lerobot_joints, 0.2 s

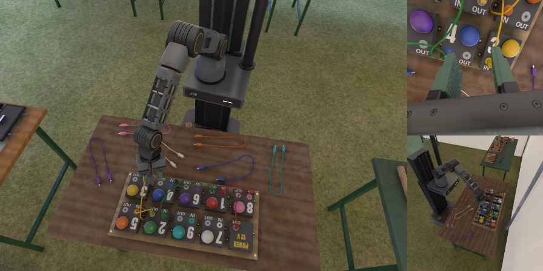R joints 8 46 82 13 34 -53, 656 -65 206, 34 8 -94, 55 -82 13, 41. Torso joints 563. Base. Camera 952 184 1058, -52 -12 -84, -27 96 3
{"j1.pos": 8.4, "j2.pos": 45.8, "j3.pos": 81.8, "j4.pos": 13.1, "j5.pos": 33.9, "j6.pos": -53.2, "grip.pos": 43, "t1.pos": 562.9, "forward.pos": 0.0, "left.pos": 0.0, "turn_left.pos": 0.0}

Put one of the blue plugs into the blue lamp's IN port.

{"j1.pos": 3.0, "j2.pos": 39.0, "j3.pos": 88.3, "j4.pos": -1.8, "j5.pos": 39.8, "j6.pos": -46.6, "grip.pos": 59, "t1.pos": 562.8, "forward.pos": 0.0, "left.pos": 0.0, "turn_left.pos": 0.0}
